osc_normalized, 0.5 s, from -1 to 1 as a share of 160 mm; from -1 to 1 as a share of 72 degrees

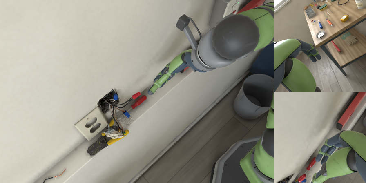R 323 -583 138, 72 -24 -65, -69 -34 -64, 50, tips 15 8 146, 23 74 144, 6 74 144. L 518 -53 126, 0 0 -100, -100 0 0, 118, tips 15 27 141, 23 -110 144, 6 -110 144. Camera 528 -375 688, -25 -37 -89, -75 66 -6

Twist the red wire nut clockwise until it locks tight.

[-0.158, 0.371, 0.113, 0.000, 0.000, 0.000, 0.15, 0.000, 0.000, 0.000, 0.000, 0.000, 0.000, 0.000, 0.000, 0.000, 0.000, 0.000, 0.000, 0.000, 0.000, 0.000, -1.00, 0.000, 0.000, 0.000, 0.000, 0.000, 0.000, 0.000, 0.000, 0.000]
